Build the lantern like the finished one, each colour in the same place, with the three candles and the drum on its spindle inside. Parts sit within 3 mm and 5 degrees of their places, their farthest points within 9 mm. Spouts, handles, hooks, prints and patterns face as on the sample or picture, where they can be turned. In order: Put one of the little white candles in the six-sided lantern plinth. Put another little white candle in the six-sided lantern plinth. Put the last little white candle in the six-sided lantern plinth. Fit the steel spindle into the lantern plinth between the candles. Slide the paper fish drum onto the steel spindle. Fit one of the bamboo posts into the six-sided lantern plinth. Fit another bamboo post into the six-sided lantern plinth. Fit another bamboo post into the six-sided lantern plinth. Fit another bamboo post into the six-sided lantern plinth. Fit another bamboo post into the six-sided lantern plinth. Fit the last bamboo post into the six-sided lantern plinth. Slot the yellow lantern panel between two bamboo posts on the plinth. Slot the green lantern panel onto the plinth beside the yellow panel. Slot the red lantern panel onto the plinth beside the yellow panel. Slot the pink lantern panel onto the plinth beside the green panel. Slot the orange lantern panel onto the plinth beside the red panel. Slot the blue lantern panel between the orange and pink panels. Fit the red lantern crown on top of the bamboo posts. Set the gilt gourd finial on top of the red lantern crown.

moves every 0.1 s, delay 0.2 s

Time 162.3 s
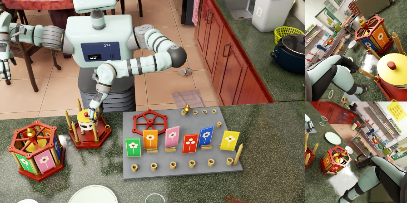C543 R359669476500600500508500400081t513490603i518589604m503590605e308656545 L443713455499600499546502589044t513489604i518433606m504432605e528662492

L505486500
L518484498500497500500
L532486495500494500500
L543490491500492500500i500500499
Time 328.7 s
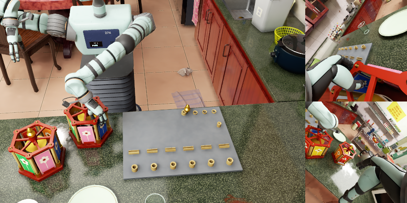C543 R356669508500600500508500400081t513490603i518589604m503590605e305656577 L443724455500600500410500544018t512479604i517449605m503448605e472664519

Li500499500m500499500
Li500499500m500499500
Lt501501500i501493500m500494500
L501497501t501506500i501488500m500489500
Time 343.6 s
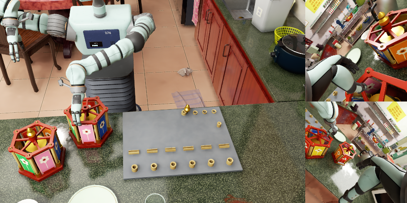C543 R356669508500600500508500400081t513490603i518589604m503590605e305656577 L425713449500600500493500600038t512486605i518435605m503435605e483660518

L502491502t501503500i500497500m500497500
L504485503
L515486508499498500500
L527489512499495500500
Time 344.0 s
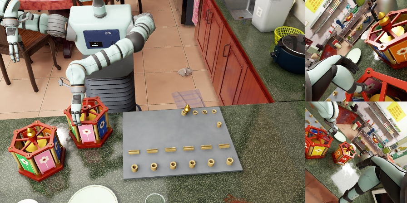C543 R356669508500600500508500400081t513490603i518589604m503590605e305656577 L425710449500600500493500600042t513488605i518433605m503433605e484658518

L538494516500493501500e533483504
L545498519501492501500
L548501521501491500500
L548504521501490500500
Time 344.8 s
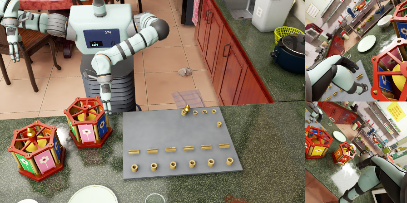C543 R356669508500600500508500400081t513490603i518589604m503590605e305656577 L459709463499600499470501595044t513489605i518433605m503432605e516646525

L547506521501488500500
L547506520500488499500
L548507520500488499500
L548507520501488500500
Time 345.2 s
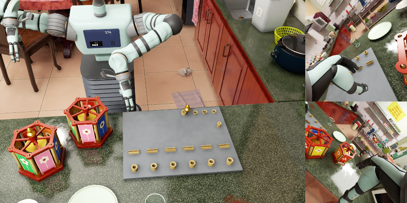C543 R356669508500600500508500400081t513490603i518589604m503590605e305656577 L482713472500600499452501588044t513489605i518433605m503432605e531645533

L547507520501488500500
L547507520501488500500
L547507520501488500500e524503524
L546508520500489499500e522502525
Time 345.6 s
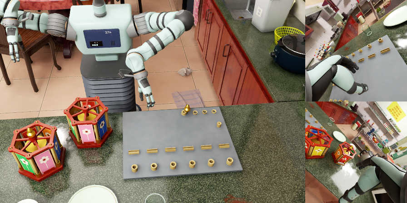C543 R357669508500600500508500400081t513490603i518589604m503590605e305656577 L500716480499600499439500579044t513489605i518433605m503432605e544646543

L546509520500490499500
L546510520501490500500
L545511520500490500500
L544513519500491499500
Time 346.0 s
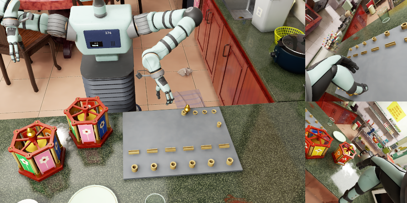C543 R357669508500600500508500400081t513490603i518589604m503590605e305656577 L521721488499600499427500568044t513489605i518433605m503432605e554648555

L542517518500492499500
L539520517500493500500
L528521513500495500500
L517520508500497499500
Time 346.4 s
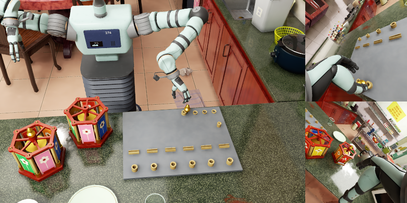C543 R357669508500600500508500400081t513490603i518589604m503590605e305656577 L540728496499600499418500558044t513489605i518433605m503432605e562654567

L508512504
L501503502500499500500
hold
hold
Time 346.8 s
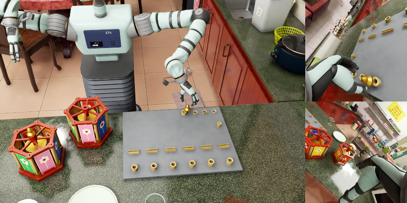C543 R357669508500600500508500400081t513490603i518589604m503590605e305656577 L547735499500600499416500554044t513489605i518433605m503432605e563656568

hold
hold
L500498500
hold
L499499500
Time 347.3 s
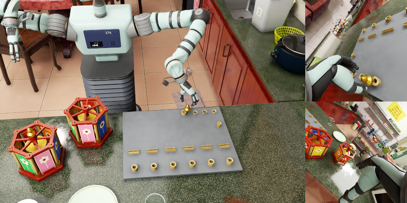C543 R357669508500600500508500400081t513490603i518589604m503590605e305656577 L547735499500600499416500554044t513489605i518433605m503432605e563656567

hold
L500498501
hold
L500503502t500494500i500505500m500505500
L500512502
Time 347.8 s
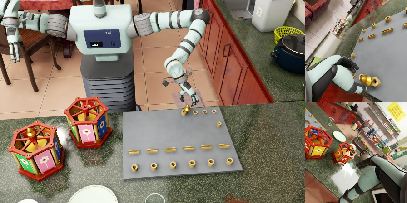C543 R357669508500600500508500400081t513490603i518589604m503590605e305656577 L547735498500600499416500554044t513489605i518433605m503432605e563656567

L500516502501500500500t500495500i500505500m500505500
L500515502t500497499i500502500m500501500
L500509501t500492499i500504500m500502500
L500503501t500499500i500501500m500501500
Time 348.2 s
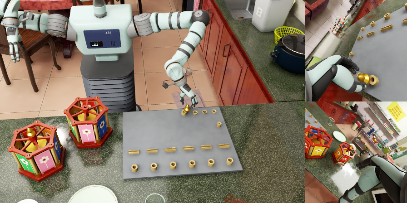C543 R357669508500600500508500400081t513490603i518589604m503590605e305656577 L547742499500600501416499554033t513483605i518438605m503437605e562658564

Lt500502500
Li500499500
hold
Lt499497501i501502501m500503501
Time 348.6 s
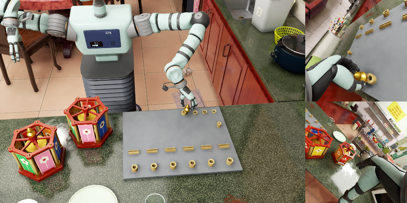C543 R357669508500600500508500400081t513490603i518589604m503590605e305656577 L547743499500600500416499554031t513483604i518439605m503438605e562658564

Lt500493499i501505499m500505498
Lt500492499i501505499m500505498
Lt501492499i500505499m500505498
Lt501493499i500505499m500505498
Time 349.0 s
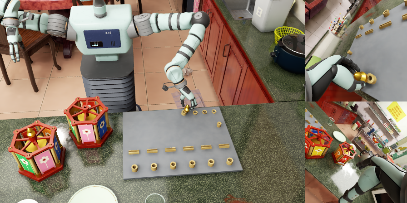C543 R357669508500600500508500400081t513490603i518589604m503590605e305656577 L547743499500600500416499554022t513477604i519443605m503443604e562658564

Lt501494499i500505498m500505498
Lt501493499i500505499m500505498
Lt500492499i500505499m500505498
Lt499492498i500505498m501505498
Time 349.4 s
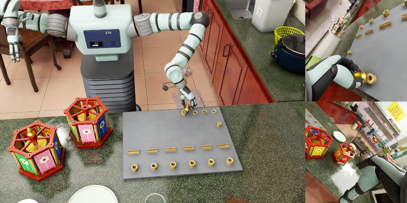C543 R357669508500600500508500400081t513490603i518589604m503590605e305656577 L547743499500600500416499554014t514473604i519447604m503447602e562658564

Lt499492498
Lt499491498
Li499504499m500503499
hold
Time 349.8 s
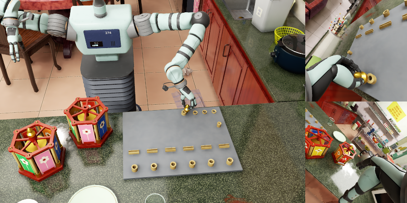C543 R357669508500600500508500400081t513490603i518589604m503590605e305656577 L547743499500600501416499554013t513473604i519448603m504447602e562658564

L500493501e499497500
L500484501e500493505
L496478500e499492504
L490477499500501500500
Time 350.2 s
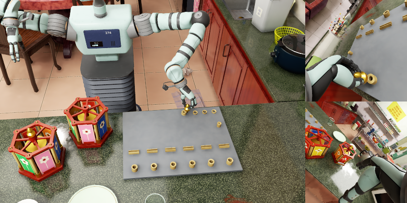C543 R357669508500600500508500400081t513490603i518589604m503590605e305656577 L547739499500600500416499554013t512472604i519447604m503446603e562657565

L480477496500502500500
L467477492500503500500
L459478489500504500500
L456480489500504500500
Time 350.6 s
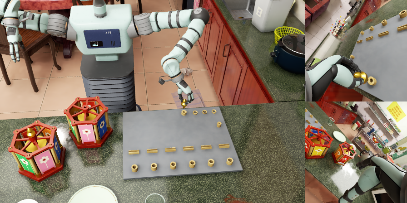C543 R357669508500600500508500400081t513490603i518589604m503590605e305656577 L535729496500600500418500557013t512472604i519447604m503446603e560653563

L455481489500504500500
L454481489500504500500e474484470
L454482489500505500500e471483471
L455483489500505500500
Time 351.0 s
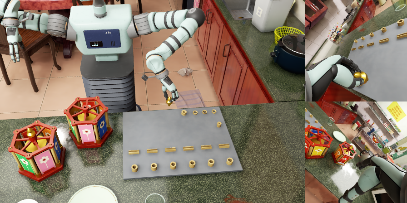C543 R357669508500600500507500400081t513490603i518589604m503590605e305656577 L515721491500600500422500562013t512472604i519447604m503446603e551647550

L455483489500505501500
L455484489500505501500
L455484489500505501500
L454484489500506500500
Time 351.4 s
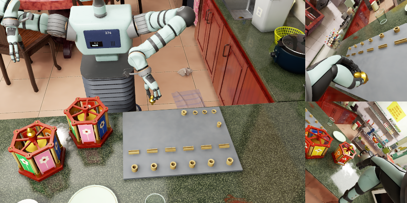C543 R357669508500600500507500400081t513490603i518589604m503590605e305656577 L494714485500600501426500568013t512472604i519447604m503446603e537641540

L455484489500506500500
L455484489500506501500
L455485489500505501500
L455484489500505501500
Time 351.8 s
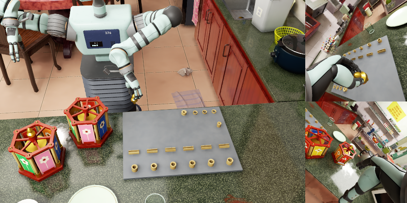C543 R356669508500600500507500400081t513490603i518589604m503590605e305656577 L476709481500600501432499573013t512472604i519447604m503446603e521637532

L455484489499505501500
L455486489499505500500
L455487489500505500500
L455487489500505501500
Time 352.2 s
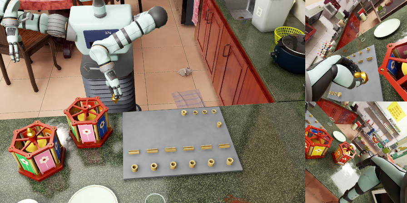C543 R356669508500600500507500400081t513490603i518589604m503590605e305656577 L455703476500600502438499578013t512472604i519447604m503446603e504636527

L455488489499505501500
L457491489499504500500
L465497491499503501500
L477505494499502501500
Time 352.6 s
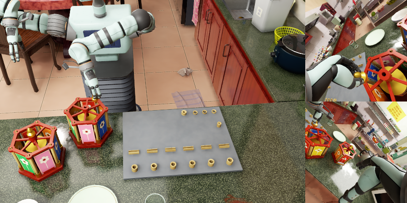C543 R356669508500600500507500400081t513490603i518589604m503590605e305656577 L432698470501600502443498582013t512472604i519447604m503446603e486639525

L488506497
hold
L501499501
hold
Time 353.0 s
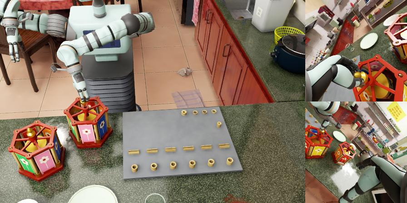C543 R356669508500600500508500400081t513490603i518589604m503590605e305656577 L427700468500600502444499583013t512472604i519447604m503446603e479642524

hold
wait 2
L503499501
hold
hold
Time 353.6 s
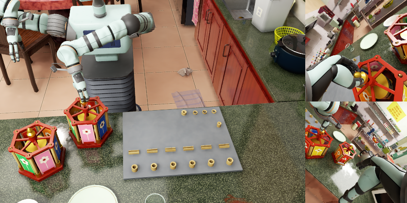C543 R356669508500600500508500400081t513490603i518589604m503590605e305656577 L428700468500600502445499583013t512472604i519447604m503446603e479642524

L501498502
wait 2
L501500501501501499500
L501502500
L500503500
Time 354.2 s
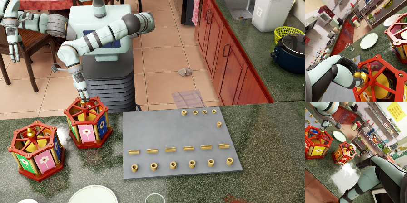C543 R356669508500600500508500400081t513490603i518589604m503590605e305656577 L428700468500600502445499583013t512472604i519447604m503446603e479643524

L500503501
L501503502
L501505502
L501507501
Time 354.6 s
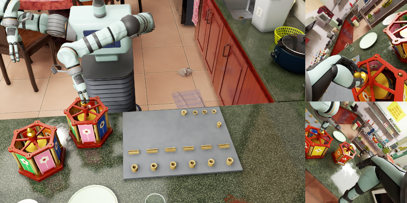C543 R356669508500600500508500400081t513490603i518589604m503590605e305656577 L428703468501600503445498584013t512472604i519447604m503446603e479644524

L501510501
L500508501501500500500
L500506502
hold
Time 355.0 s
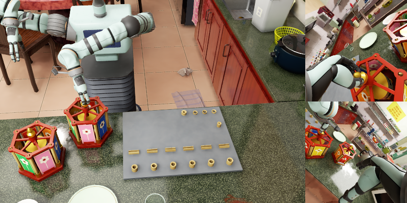C543 R356669508500600500508500400081t513490603i518589604m503590605e305656577 L428704468501600502445499584013t512472604i519447604m503446602e479645523

hold
Lt500493499i499504500m500505500
Lt501485496m501509496
hold
